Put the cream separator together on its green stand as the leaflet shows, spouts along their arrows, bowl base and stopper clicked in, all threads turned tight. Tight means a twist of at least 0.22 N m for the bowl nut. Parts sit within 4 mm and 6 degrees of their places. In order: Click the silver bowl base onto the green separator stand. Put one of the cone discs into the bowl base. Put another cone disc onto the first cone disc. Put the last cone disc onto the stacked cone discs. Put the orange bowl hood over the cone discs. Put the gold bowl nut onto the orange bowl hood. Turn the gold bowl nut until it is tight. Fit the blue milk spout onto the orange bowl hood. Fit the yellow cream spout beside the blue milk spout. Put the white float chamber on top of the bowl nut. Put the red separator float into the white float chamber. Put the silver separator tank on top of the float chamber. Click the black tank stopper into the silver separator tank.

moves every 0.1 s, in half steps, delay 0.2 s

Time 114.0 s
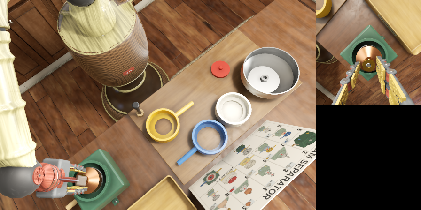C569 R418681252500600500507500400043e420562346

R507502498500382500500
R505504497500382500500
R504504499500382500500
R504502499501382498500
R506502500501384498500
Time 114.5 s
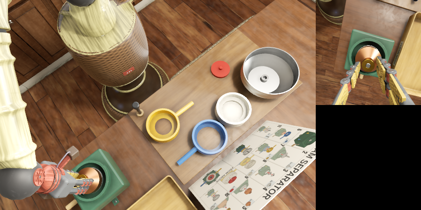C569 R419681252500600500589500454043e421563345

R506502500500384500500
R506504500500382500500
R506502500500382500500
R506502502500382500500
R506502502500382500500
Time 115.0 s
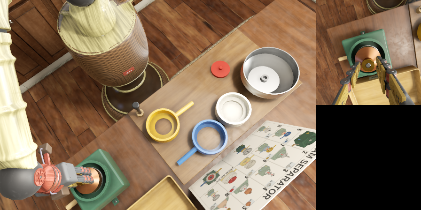C569 R419681252500600500585500553043e421563345

R506502502501382498500
R504504501501384498500
R503504503500384500500
R503504503500382500500
R503502503500382500500
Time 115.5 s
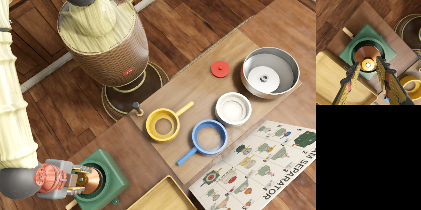C569 R420681252500600500499500600043e421563345

R502502501501382498500
R502502501501384498500
R502502501501394498500
R502504501500432500500
hold
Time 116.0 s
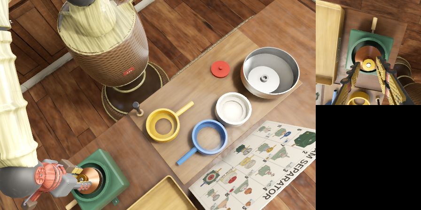C569 R419681252500600500414500551043e421562346

hold
R504502501500500500478
hold
hold
hold
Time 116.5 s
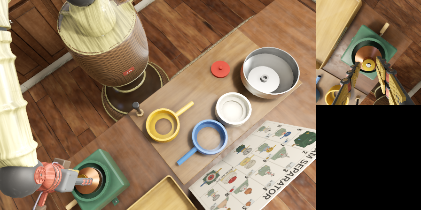C569 R419681253500600500403500523043e421562346

hold
hold
hold
hold
hold
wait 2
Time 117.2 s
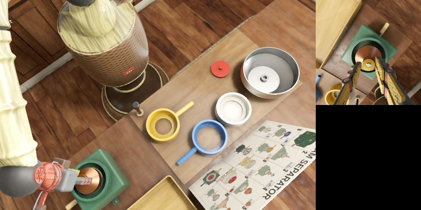C569 R419681253500600500403500523035e421562346

hold
hold
R504502499500526500500
R507502498501564502500
R507502498501594502500
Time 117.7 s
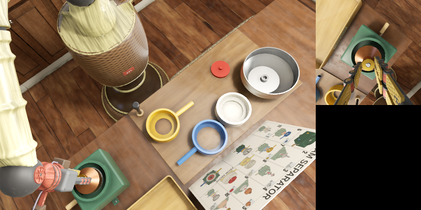C569 R419681253500600500403500523033e421562346

R505502497499604502500
R505502497499604502500
R505502497499604502500
R503502497501604502500
R503502497501604502500
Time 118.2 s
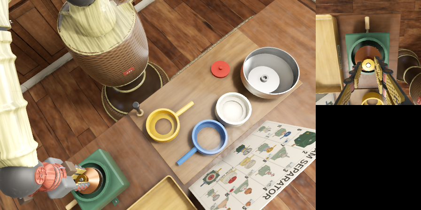C569 R419681252500600500443500582033e421562346

R502502499501604502500
R502502499501604502500
R502502499501596502500
R502502499502584501500
R502502501502568501500
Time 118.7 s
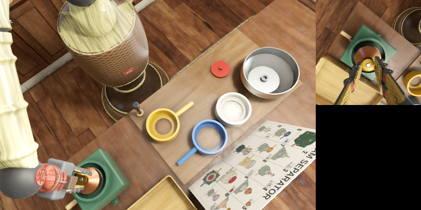C569 R420682252500600500530500595033e421563346

R502502501500554500500
R502502501502542501500
R502502501502534501500
R504502501501522502500
R504502501500510500500
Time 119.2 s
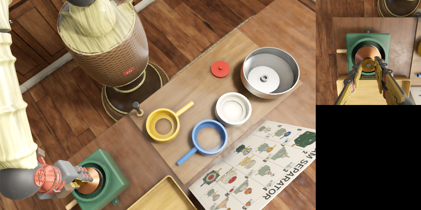C569 R419682251500600500577500564033e421563345

R504502499500502500500
hold
hold
R504502499500522500500
R504502499500540500500
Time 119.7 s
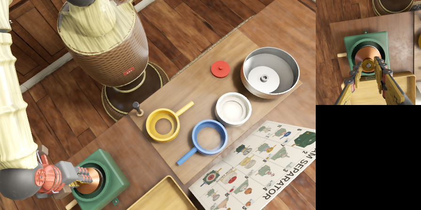C569 R419682252500600500583500556031e421563345

R504502499500534500500
hold
hold
hold
R504502499500508500500
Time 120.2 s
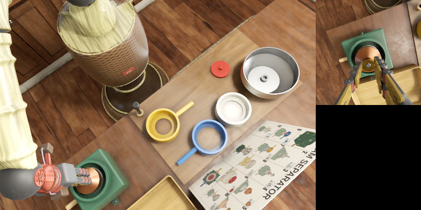C569 R419682252500600500592500539031e421563345

R504502499500514500500
hold
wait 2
R504502499500504500515
hold
hold
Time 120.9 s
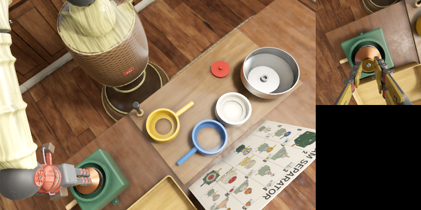C569 R419682252500600500594500534031e421563345

hold
hold
hold
R502492501
R504474501502498501500
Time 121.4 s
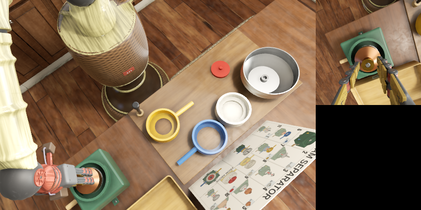C569 R419681251500600500594500533046e421563345

R521462508503488503500
R545464523509470507500
R569482536512454510500
R584502542510444515500
R587518545507438519500
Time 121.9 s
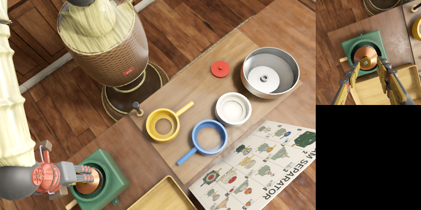C569 R422675254498600502591501542046e423561348

R587524545507438521500
R585526544504438522500
R585532544502440521500
R587532545502440521500
R587532545502440521500
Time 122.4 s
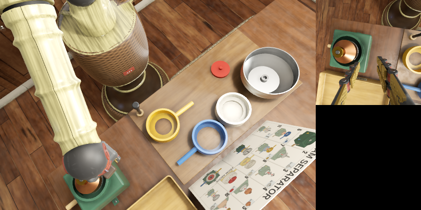C569 R443678265480598503557509581046e437560352

R589532545502438523500
R587536545502438523500
R588534543502438521500
R588536543502440521500
R588534543500440521500
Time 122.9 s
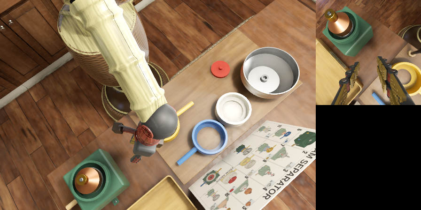C569 R465685277462592488505515599046e452561358

R588536543500440521500
R588538543500440521500
R588538541499438520500
R590542542497438520500
R590546544497438520500
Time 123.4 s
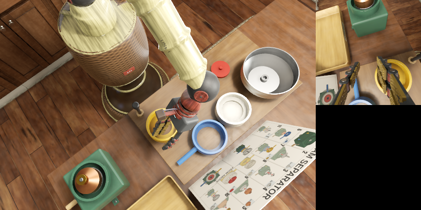C569 R487693288457584467452510587046e467566366

R586548541495442517500
R577548536494446513500
R563542528493456509500
R546536521495468505500
R528524510495482503500
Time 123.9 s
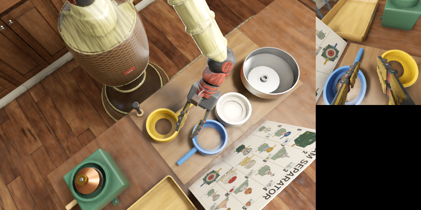C569 R508704299467575443414501551046e480572375

R514512502
R504506499500498500500
R502504499
hold
R502504499500500500484
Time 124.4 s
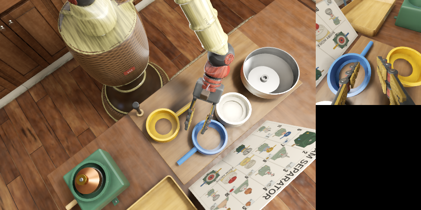C569 R514709302474572436407500537046e484575377

R502518499
R501536498500502500500
R501548498
R502548499
R502544499
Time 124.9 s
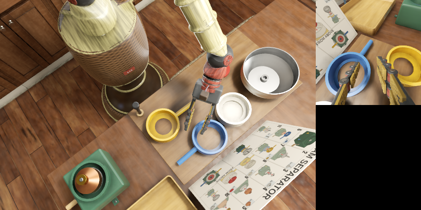C569 R514712302474572436407499537044e485577376

R502538499
R502526499
hold
hold
hold
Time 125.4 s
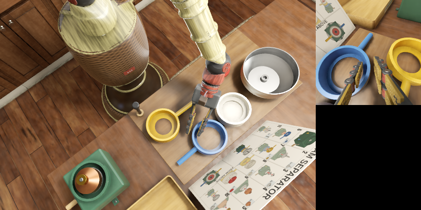C569 R513721302474572436407499538030e488584374

R502502499500500500470
hold
hold
R504504499
hold
hold
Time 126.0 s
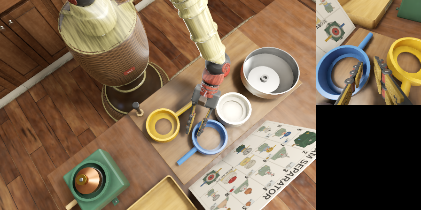C569 R513721302474573436407500538028e488584374

hold
hold
hold
hold
hold
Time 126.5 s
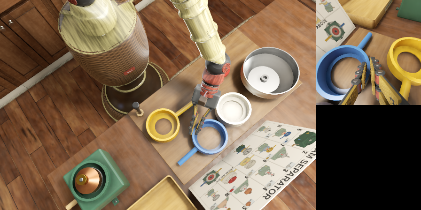C569 R514721302474573436407500538009e488584374

hold
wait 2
R502484499
R499464498
R478446490
R450442480
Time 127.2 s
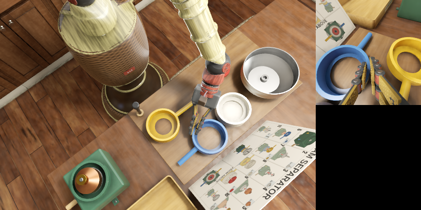C569 R513721302474572436407500538008e488583374

R422438468
R405436461
R397438459
R398438457
R398438457
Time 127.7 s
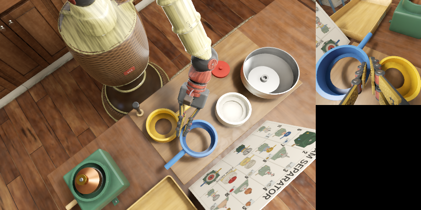C569 R499705296475573436407500537008e473569375

R398438457
R395440458
R395440458
R396442457
R396442457500502500500
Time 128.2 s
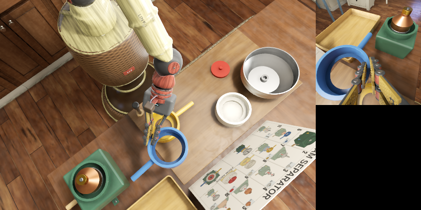C569 R472689285475573436407500537008e452556377

R394444456
R394444456
R392448455
R391452453
R389464452
